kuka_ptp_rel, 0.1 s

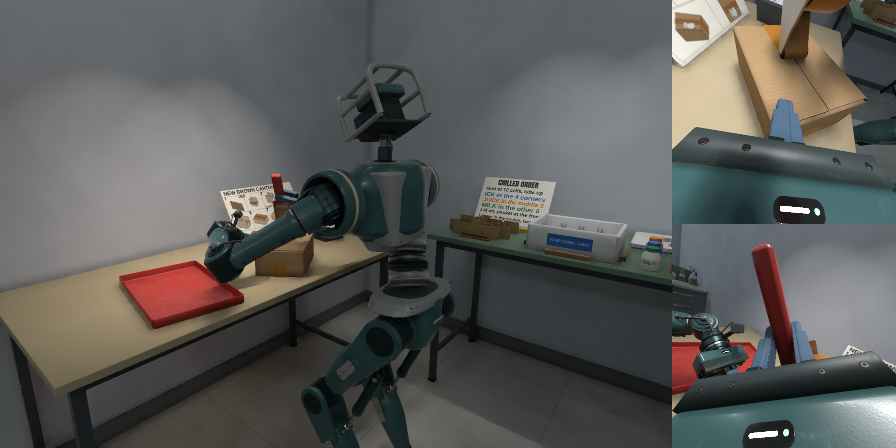R joints 57 40 -75 124 141 36 -116, 481 16 306, 70 66 25, 48 -71 52, 22. L joints 48 43 -53 88 -65 56 -66, 514 89 118, 11 -89 -44, -99 -11 -2, 0. Torso joints 357. Base. Camera -641 993 552, 63 -74 -24, -76 -65 0

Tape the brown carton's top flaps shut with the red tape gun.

R: PTP_REL {A1 0.75, A2 -3.68, A3 -3.09, A4 0.21, A5 0.46, A6 3.51, A7 -5.71}
R: GRIP(0.0)
L: GRIP(0.1)
